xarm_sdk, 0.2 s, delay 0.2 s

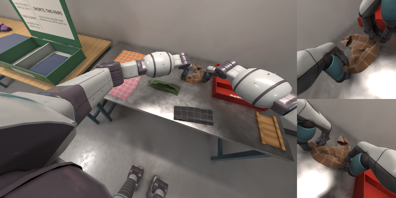R 858 -144 49, 1 0 -100, 99 12 1, 0, tips 22 52 152, 32 70 155, 6 65 152. L 869 21 20, 1 -1 -100, -99 14 -1, 30, tips 22 -34 152, 30 -84 153, 6 -87 154. Base. Head 24 57. Camera 155 29 671, 49 22 -84, 41 -91 0
right.set_servo_cartesian([858.5, -143.9, 48.7, 179.2, 0.1, 96.7])
right.set_gripper_position(0)
right.move_thumb(22.3, 52.3, 151.6)
right.move_index(31.8, 70.2, 154.7)
right.move_middle(6.4, 64.6, 152.3)
left.set_servo_cartesian([869.1, 20.6, 19.6, -179.3, -0.4, -98.3])
left.set_gripper_position(217)
left.move_thumb(21.9, -34.4, 151.9)
left.move_index(30.0, -83.5, 153.5)
left.move_middle(6.1, -86.8, 153.9)
base.move(0.0, 0.0, 0.0)
head.move(24.1, 57.4)

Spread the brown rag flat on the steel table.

right.set_servo_cartesian([859.1, -144.0, 48.2, 179.2, 0.1, 96.7])
right.move_thumb(25.7, 78.5, 139.4)
right.move_index(29.2, 48.8, 145.5)
right.move_middle(6.8, 58.6, 149.3)
left.set_servo_cartesian([868.7, 21.2, 17.2, -179.1, -0.3, -98.4])
left.set_gripper_position(99)
left.move_thumb(22.5, -42.0, 150.8)
left.move_index(30.0, -77.2, 152.6)
left.move_middle(6.3, -80.5, 153.1)
base.move(0.1, 0.0, 0.0)
head.move(24.0, 57.3)
